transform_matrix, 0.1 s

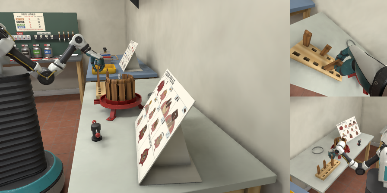R 565 -229 168, 0 0 -100, 94 -35 0, 10, tips 15 34 124, 23 59 125, 7 58 125, -10 41 57, -22 41 52. Base. Camera 93 -1559 454, 51 80 -33, 84 -54 0
matrix: 0.353 0.935 0.004 0.565 0.935 -0.353 0.000 -0.229 0.001 0.004 -1.000 0.168; gripper: 0.010; thumb: 0.015 0.034 0.124; index: 0.023 0.059 0.125; middle: 0.007 0.058 0.125; ring: -0.010 0.041 0.057; little: -0.022 0.041 0.052
base: 0.000 0.000 0.000

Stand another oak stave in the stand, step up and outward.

matrix: 0.418 0.909 0.003 0.558 0.909 -0.418 0.000 -0.268 0.002 0.003 -1.000 0.196; gripper: 0.000; thumb: 0.016 0.045 0.120; index: 0.023 0.055 0.123; middle: 0.006 0.053 0.123; little: -0.021 0.041 0.052
